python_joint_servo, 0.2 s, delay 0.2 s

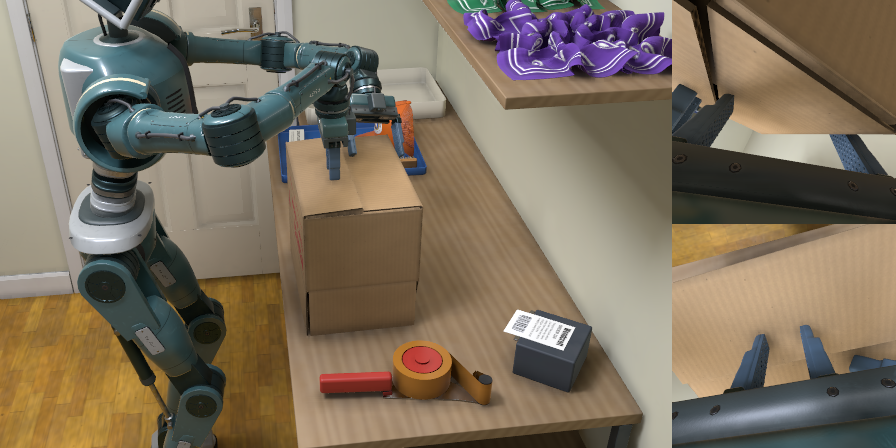R joints 110 48 -100 107 104 -90 56, 436 -203 1100, 1 1 -100, -2 100 1, 36. L joints 79 13 -72 74 99 -60 -14, 538 -106 1085, 6 -73 -68, 93 29 -23, 105. Torso joints 449. Base. Camera 303 -1585 1828, 8 85 -53, 99 -11 -1
right.servo_j([1.925, 0.841, -1.749, 1.861, 1.821, -1.579, 0.978])
right.gripper.move(0.036)
left.servo_j([1.375, 0.235, -1.251, 1.289, 1.720, -1.055, -0.239])
left.gripper.move(0.105)
torso.move(0.449)
base.move(0.000, 0.000, 0.000)

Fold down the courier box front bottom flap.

right.servo_j([1.914, 0.845, -1.754, 1.860, 1.813, -1.571, 0.974])
left.servo_j([1.387, 0.228, -1.279, 1.293, 1.676, -1.053, -0.236])
left.gripper.move(0.104)
